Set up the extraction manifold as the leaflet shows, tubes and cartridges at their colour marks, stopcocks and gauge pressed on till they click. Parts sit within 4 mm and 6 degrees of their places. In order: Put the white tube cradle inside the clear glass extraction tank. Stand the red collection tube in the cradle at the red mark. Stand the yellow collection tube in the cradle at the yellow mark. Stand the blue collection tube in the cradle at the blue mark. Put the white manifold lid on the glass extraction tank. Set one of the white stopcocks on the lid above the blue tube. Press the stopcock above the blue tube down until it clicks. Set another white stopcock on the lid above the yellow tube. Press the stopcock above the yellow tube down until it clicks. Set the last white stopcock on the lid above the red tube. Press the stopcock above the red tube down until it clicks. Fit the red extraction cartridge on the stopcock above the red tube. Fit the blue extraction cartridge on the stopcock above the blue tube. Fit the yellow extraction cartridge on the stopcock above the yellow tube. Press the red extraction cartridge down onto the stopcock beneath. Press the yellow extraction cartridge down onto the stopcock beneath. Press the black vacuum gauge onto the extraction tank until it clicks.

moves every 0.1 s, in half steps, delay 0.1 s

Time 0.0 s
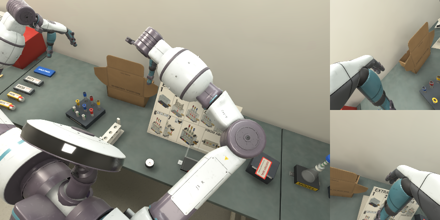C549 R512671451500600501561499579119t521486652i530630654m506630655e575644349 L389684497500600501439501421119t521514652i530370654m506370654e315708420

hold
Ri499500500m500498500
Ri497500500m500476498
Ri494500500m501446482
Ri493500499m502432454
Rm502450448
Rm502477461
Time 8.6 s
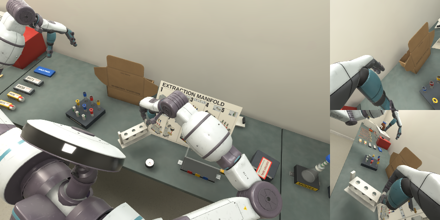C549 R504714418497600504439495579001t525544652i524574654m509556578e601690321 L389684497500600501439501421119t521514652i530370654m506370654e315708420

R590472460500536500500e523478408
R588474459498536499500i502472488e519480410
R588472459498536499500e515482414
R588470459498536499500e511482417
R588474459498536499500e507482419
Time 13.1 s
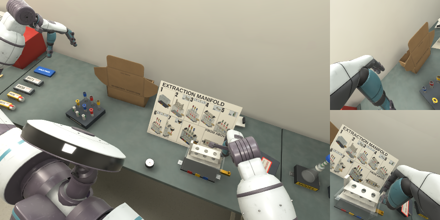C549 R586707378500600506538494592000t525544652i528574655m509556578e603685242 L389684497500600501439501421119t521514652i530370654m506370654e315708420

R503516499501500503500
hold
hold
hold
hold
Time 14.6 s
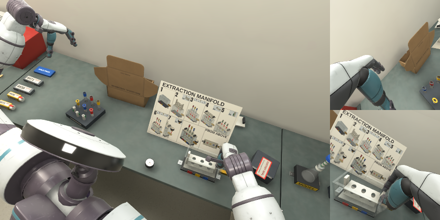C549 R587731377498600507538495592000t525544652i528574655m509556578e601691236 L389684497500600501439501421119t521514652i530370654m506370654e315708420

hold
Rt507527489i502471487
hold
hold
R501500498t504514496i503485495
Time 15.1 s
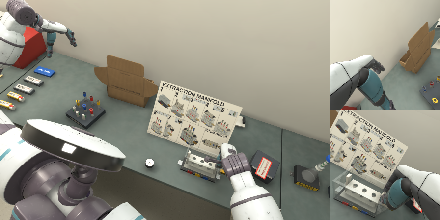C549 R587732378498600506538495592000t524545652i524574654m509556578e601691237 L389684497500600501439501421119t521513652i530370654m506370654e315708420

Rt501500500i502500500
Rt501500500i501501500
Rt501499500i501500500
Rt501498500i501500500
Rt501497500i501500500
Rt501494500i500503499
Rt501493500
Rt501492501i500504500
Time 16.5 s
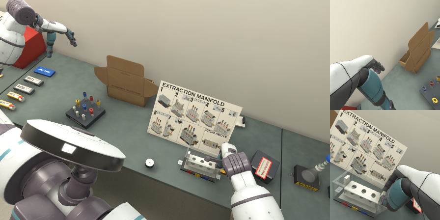C549 R587730378498600507538495592003t524542652i525577654m509554585e601691237 L389684497500600501439501421119t521514652i530370654m506370654e315708420

R501492498t499506499i501491498m500500496
R501488498t498493502i499502501m500500503
R500484500t499492502i499506502m500500503
R499486502m500502504
Rm500501502
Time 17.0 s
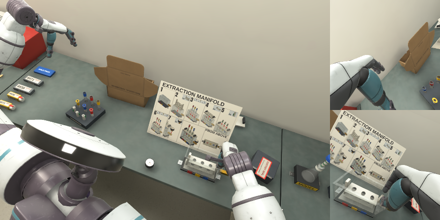C549 R587727377498600507539495592007t521538653i523578655m509554591e601690237 L389684497500600501439501421119t521514652i530370654m506370654e315708420

hold
hold
R496484502t500498500i500502500
R488472507t500497500i500503500
R464476522500498500500e512492534
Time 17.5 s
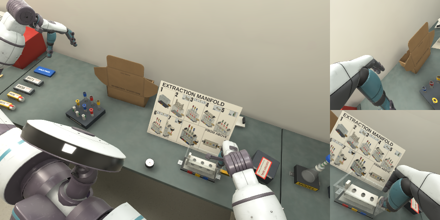C549 R587725378498600507539495592010t521536653i524580655m509555593e601690238 L389684497500600501439501421119t521513652i530370654m506370654e315708420

R437490538500496500500i499501500e518494557
R418496550498494499500e523500579
R411500554498492499500e523502591
R411500554500492500500e520504591
R410502552500492500500e516502593
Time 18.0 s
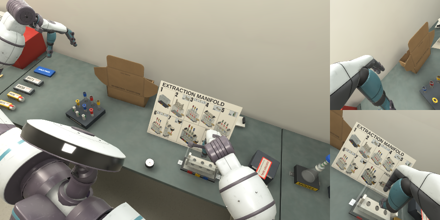C549 R567723389499600506534495594013t521534653i523582655m509555593e606689254 L389684497500600501439500421119t521513652i530370654m506370654e315708420

R409500553500490500500e512500600
R409500553500490500500e508500602
R409502553500490500500e502502608
R409504553500488500500e496504609
R409504553500488500500e493502607
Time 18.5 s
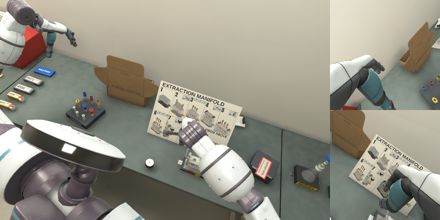C549 R543723403499600505525495597013t521534653i523582655m509555593e609689282 L389684497500600501439500421119t521513652i530370654m506370654e315708420

R412502553501488498500e487500606
R411500554501488498500e482498605
R409502553500488500500e474496607
R409504553502488501500e470498602
R411502554502488501500e468502598
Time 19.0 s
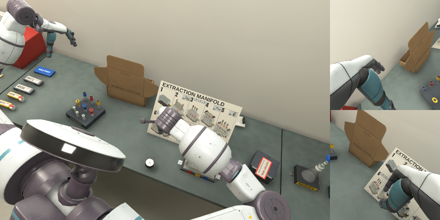C549 R518724417499600505514495599013t521534653i523582655m509555593e604689312 L389684497500600501439500421119t521513652i530370654m506370654e315708420

R410502552500488500500e460498600
R410502552500488500500e458498595
R409500553503488499500e452498593
R411502554503488499500e447498590
R412500553500488500500e446498584
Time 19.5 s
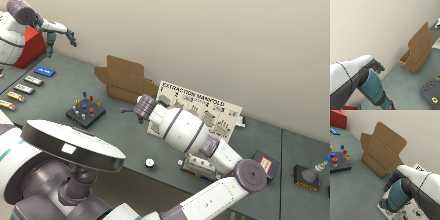C549 R493724432499600505503495600013t521534653i523582655m509555593e592688339 L389684497500600501439500421119t521513652i530370654m506370654e315708420

R410500552500488500500e444498580
R410500552502488501500e439496577
R409500553503488499500
R411500554503490499500
R412502553502490501500e432500566
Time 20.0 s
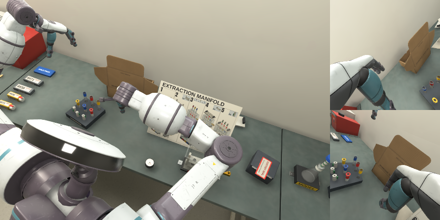C549 R468724446499600505492495600013t521534653i523582655m509555593e575687362 L389684497500600501439500421119t521513652i530370654m506370654e315708420

R412502553502490501500e430496562
R412500553503490499500e423496560
R410502552503492499500e421490556
R412502553502492501500e424454549
R418502550502494501500e427426539
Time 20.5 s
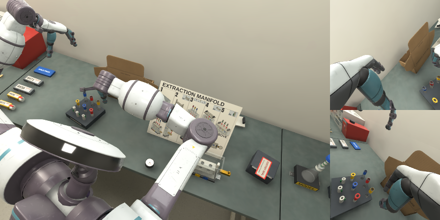C549 R443725460499600504483496598013t521534653i523582655m509555593e554685379 L389684497500600501439500421119t521513652i530370654m506370654e315708420

R427502543502494501500e432440532
R441504536e446476525
R457508527502498501500
R478516516
R494522506
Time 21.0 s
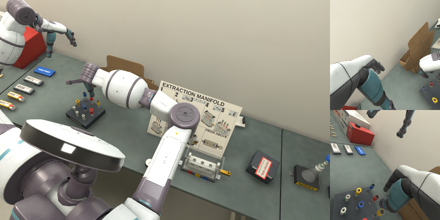C549 R426726470499600504479496598013t521534653i523582655m509555593e536674388 L389684497500600501439501421119t521513652i530370654m506370654e315708420

R503514499
hold
R500500500
hold
hold
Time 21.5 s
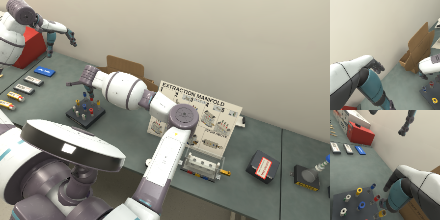C549 R426729470499600505479495598013t521534653i523582655m509555593e536676388 L389684497500600501439501421119t521514652i530370654m506370654e315708420

hold
R494512501
R491526503500498500500
R491534503
R493532503
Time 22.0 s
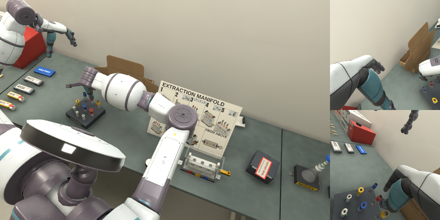C549 R425733471499600505478495598013t521534653i523582655m509555593e535678389 L389684497500600501439501421119t521514652i530370654m506370654e315708420

R497526501
R498518499e500504500
R500510500
hold
R500500500
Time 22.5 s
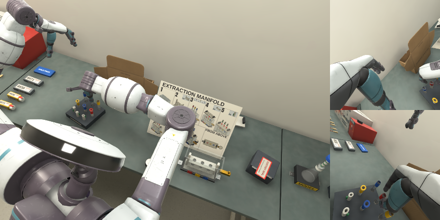C549 R424738471499600505478495597013t521534653i523582655m509555593e534681389 L389684497500600501439501421119t521514652i530370654m506370654e315708420

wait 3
Rt500504500i501495500
Rt500506500i501494500
Ri501494500
Rt500505500i501494500
Rt500504500i501494500
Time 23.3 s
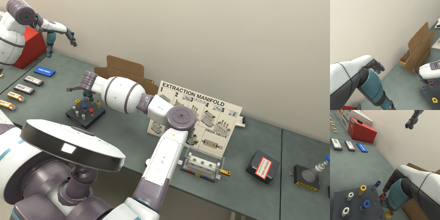C549 R424738471499600505478495597006t522539653i524576655m509555593e534681389 L389684497500600501439501421119t521514652i530370654m506370654e315708420

Rt500505500i501494500
Rt500504498i500495498
Rt501511496i501489495m500500497
Rt502518494i502483493m500499496
Rt503519494i503483494
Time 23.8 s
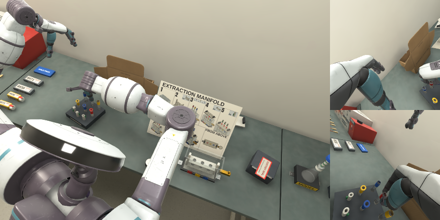C549 R424738471499600505478495597002t521541653i524572655m509555592e534681389 L389684497500600501439501421119t521514652i530370654m506370654e315708420

Rm500500496
Ri503483494m500500496
Rm500500496
Rm500500496
hold
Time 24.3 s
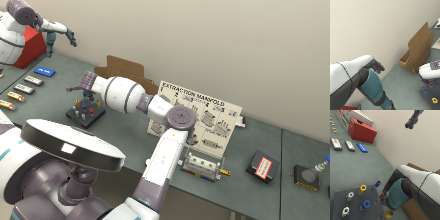C549 R424738471499600505478495597000t520542653i524572655m509554586e534681389 L389684497500600501439501421119t521513652i530370654m506370654e315708420

Rm500500496
hold
R500490500m500500497
R500472500
R512454500t504518495m500501498
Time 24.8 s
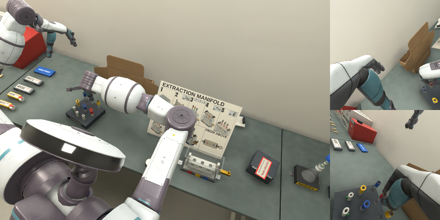C549 R424737471499600505478495597000t520542653i524572655m509554581e534681389 L389684497500600501439501421119t521513652i530370654m506370654e315708420

R532446502e526468486
R559452500500498500500
R586466496
R601478491499498502500e580498456
R605482484499496502500e582492450
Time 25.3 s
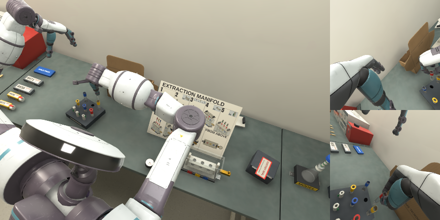C549 R436725471499600505477495597001t521542653i524572655m509555579e544675384 L389684497500600501439501421119t521514652i530370654m506370654e315708420

R602482478500496500500
R599482468498496499500
R596482462498496499500e579500436
R594484453498496499500e578498431
R591484447498496499500t505518494m500501500e576496425
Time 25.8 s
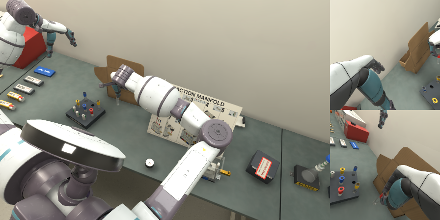C549 R464720464499600505474494596001t521542653i524572655m509555579e566675369 L389684497500600501439501421119t521513652i530370654m506370654e315708420

R587484442497496501500e570496424
R583482437497496501500e569500418
R578482434498494499500e563496417
R576484430498494499500e561502413
R575482427498494499500e556498410
